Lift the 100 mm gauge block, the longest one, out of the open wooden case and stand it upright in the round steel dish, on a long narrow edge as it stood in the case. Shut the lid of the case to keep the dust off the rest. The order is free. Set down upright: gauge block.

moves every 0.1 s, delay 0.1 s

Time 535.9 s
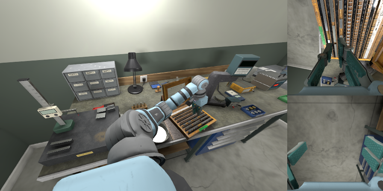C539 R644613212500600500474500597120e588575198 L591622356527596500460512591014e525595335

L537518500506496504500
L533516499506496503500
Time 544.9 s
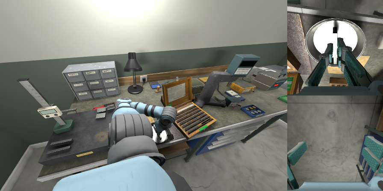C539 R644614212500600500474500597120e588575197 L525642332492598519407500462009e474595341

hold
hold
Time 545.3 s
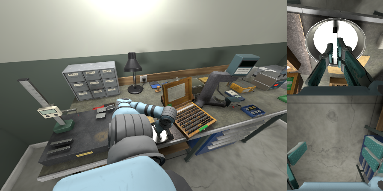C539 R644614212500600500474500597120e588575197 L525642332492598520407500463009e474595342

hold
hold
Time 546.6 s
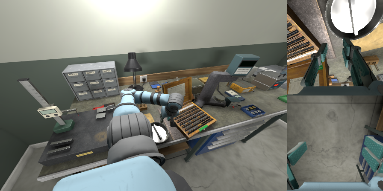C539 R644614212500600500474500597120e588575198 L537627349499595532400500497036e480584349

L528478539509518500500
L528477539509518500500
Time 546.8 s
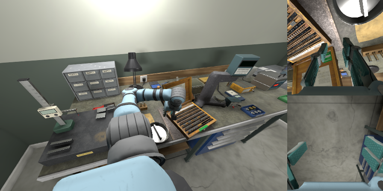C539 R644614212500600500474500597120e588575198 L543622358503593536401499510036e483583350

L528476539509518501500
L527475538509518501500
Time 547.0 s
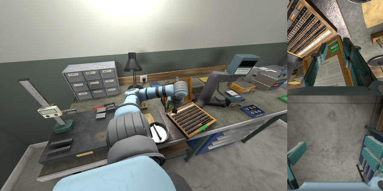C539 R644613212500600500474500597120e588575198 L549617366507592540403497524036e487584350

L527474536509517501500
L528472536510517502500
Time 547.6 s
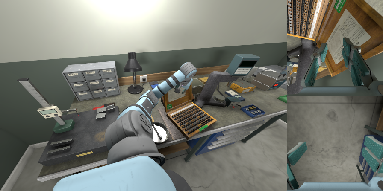C539 R644614212500600500474500597120e588575198 L566599390518586548420485558036e508586347

L528471531511516505500
L528475532511516505500
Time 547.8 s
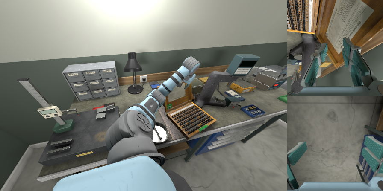C539 R644613212500600500474500597120e588575198 L572593397521584550429478566036e516584346

L527479533512516505500
L523487533511514505500
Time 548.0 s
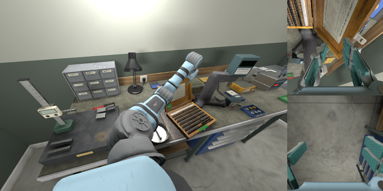C539 R644614212500600500474500597120e588575198 L578588404524582552439471574036e525578344

L519494532510513504500
L515499527509511503500
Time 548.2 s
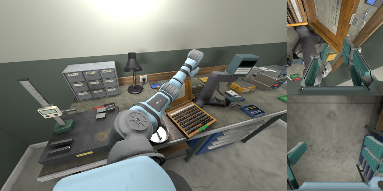C539 R644614212500600500474500597120e588575198 L582586411526580554448464578036e530572343

L510503521508508502500
L506502511506504501500
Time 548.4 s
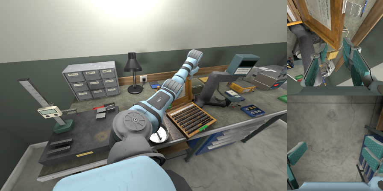C539 R644614212500600500474500597120e588575197 L585587417528578556455459580036e533567342

hold
hold
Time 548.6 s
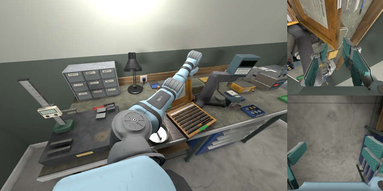C539 R644613212500600500474500597120e588575197 L586587418529577557458457580036e534565342

hold
L498509505
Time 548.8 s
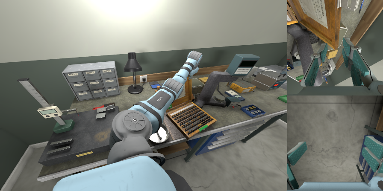C539 R644614212500600500474500597120e588575198 L586587418529576558457456579036e533566342

L496518508
L496523507
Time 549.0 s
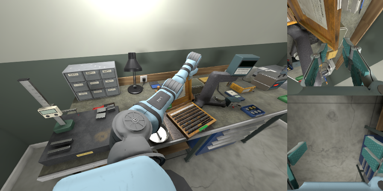C539 R644614212500600500474500597120e588575198 L586590420529576558457456579036e533566343

L498521502501501500500
L504508491502500501500
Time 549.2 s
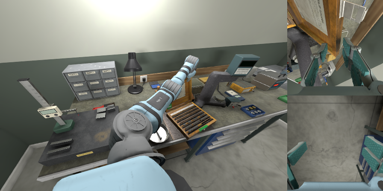C539 R644613212500600500474500597120e588575197 L585595421529576558457456579036e532568343

L510495480502500501500
L515491471502500502500
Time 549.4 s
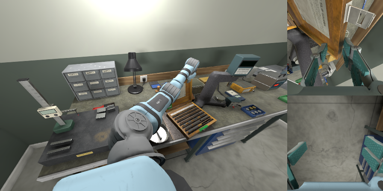C539 R644613212500600500474500597120e589575197 L586596418528575560458454578037e531572342

L518492467503500502500
L521494463503501502500
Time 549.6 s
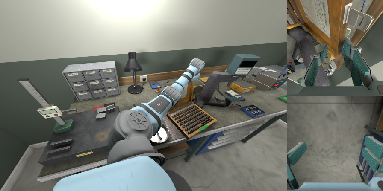C539 R644613212500600500475500597120e589575197 L590593412527574562458451577037e533575340

L522498462502501502500
L523501460502500502500
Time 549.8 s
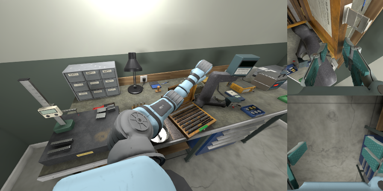C539 R644613212500600500475500597120e589575198 L594592404526572564459448575036e535579337

L523504460502500503500
L522508459503501503500
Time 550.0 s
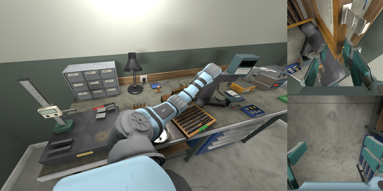C539 R644613212500600500475500597120e588575197 L599592395525571566460446574036e539582332

L521512460504501502500
L520519461504500502500
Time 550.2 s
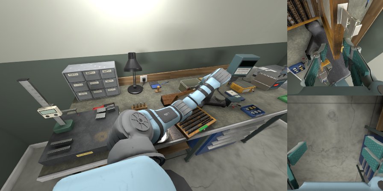C539 R644614212500600500474500597120e588575197 L603594386524569568461443572036e543586326

L520524463504500503503
L519529465504500503500
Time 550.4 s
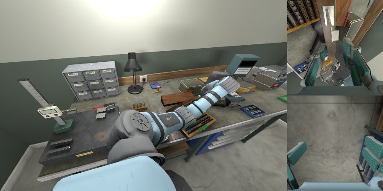C539 R644614212500600500474500597120e588575198 L608599378523568570462440570036e546590320

L517532468504500502507
L515535472504500502500
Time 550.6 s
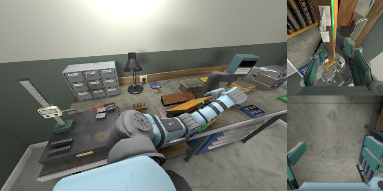C539 R644614212500600500474500597120e588575198 L612605371522566572463437568042e548593312

L512536477504500502500
L509536481503500502500
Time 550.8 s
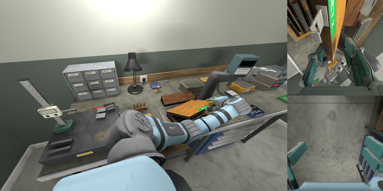C539 R644614212500600500474500597120e588575198 L615613365520564575464434566044e549596306

L508535484503501502500
L506532487503501501500
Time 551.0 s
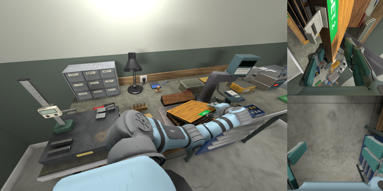C539 R644614212500600500474500597120e588575198 L617621361519562576465432564044e550598302

L504530490502501501500
L503526493501500501500
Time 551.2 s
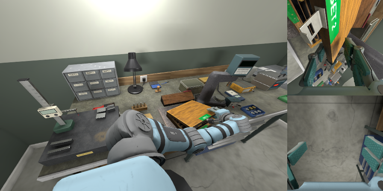C539 R644614212500600500474500597120e588575198 L618628358518560578466430563044e550599298

L502523494501500500500
L502518494501501500500
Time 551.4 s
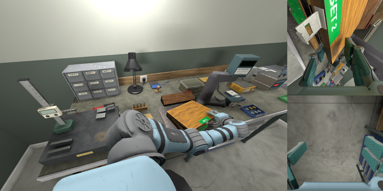C539 R644614212500600500474500597120e588575198 L619634357518559579467428561044e550599297

L503514494
L504510494
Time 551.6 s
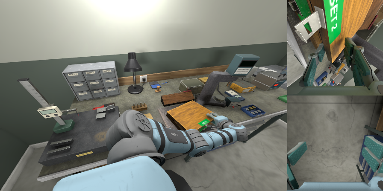C539 R644614212500600500474500597120e588575198 L620638355518558579467428561044e551599296

L504508493
L503506494
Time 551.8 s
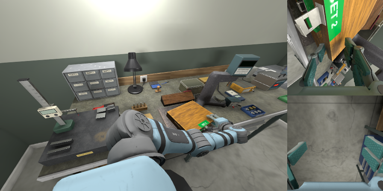C539 R644614212500600500474500597120e588575198 L621640354518558579467428561044e552597295

L502506495499500500503
L501503498
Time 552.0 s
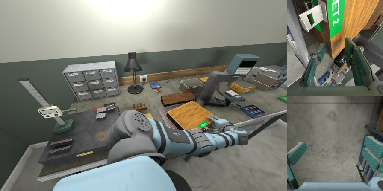C539 R644614212500600500475500597120e588575198 L621641353518558579467428561044e553596295

hold
hold
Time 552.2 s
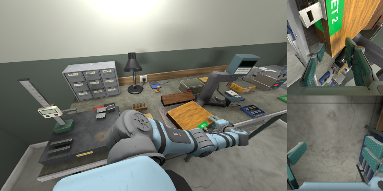C539 R644614212500600500474500597120e588575198 L622642352518559579467428561047e554595295

hold
hold
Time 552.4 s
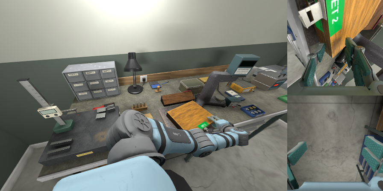C539 R644614212500600500475500597120e588575197 L622642352518559579467428561047e554595294

hold
L502492496499500499523
L504482493497500499500
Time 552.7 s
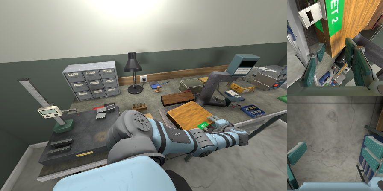C539 R644614212500600500475500597120e588575198 L622642352518559579467428561047e554595295

L505471491494500497500
L505464490491500495500
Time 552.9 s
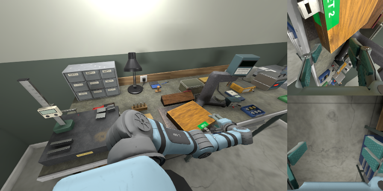C539 R644614212500600500475500597120e588575198 L623637350519561577466431564069e553596294

L504461491489500494500
L503462494488499494500
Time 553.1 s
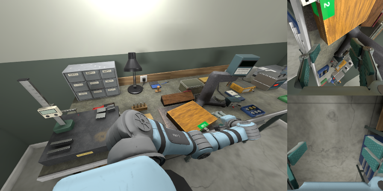C539 R644614212500600500474500597120e588575198 L624628348522566572464438569070e552597294

L502470497490499495500
L502477498493500497500
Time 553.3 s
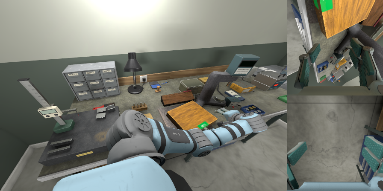C539 R644613212500600500474500597120e588575198 L624621347525571566461445574070e553596295

L502488498
L501496499499500499500
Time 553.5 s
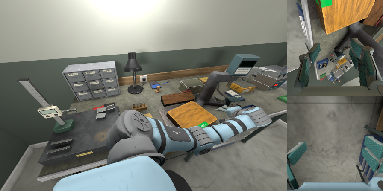C539 R644613212500600500474500597120e588575198 L625617346527573563460449576070e554594296

hold
hold
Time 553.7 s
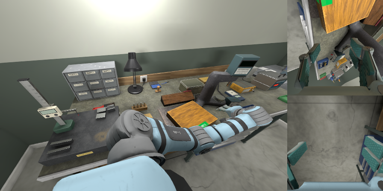C539 R644614212500600500474500597120e588575198 L625616346527573562460450577070e554594297

hold
hold
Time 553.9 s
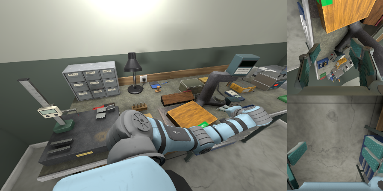C539 R644614212500600500474500597120e588575198 L625616346527573562459450577070e554594297

hold
hold
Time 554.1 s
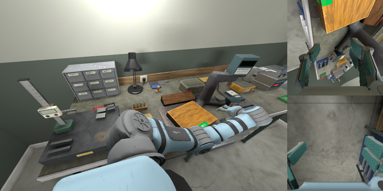C539 R644614212500600500474500597120e588575198 L625616346527573562459450577070e554594297

hold
hold
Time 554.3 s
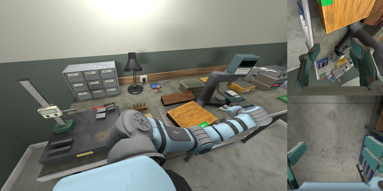C539 R644614212500600500474500597120e588575198 L625616346527573562459450576070e554594297

hold
hold
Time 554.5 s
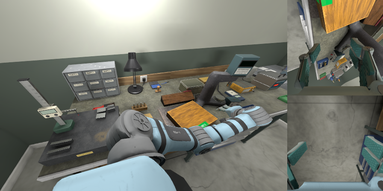C539 R644614212500600500474500597120e588575198 L625616346527573562459450576070e554594297

done
